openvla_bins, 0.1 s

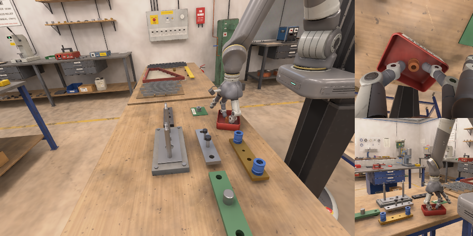R 238 -7 763, 7 87 48, -23 -46 86, 38, tips 0 -32 176, 30 118 163, 0 29 178, -30 123 158. Camera 1261, -7 -87 -48

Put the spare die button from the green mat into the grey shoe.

128 128 128 128 128 128 63 128 128 128 128 130 126 128 128 128 128 128 128
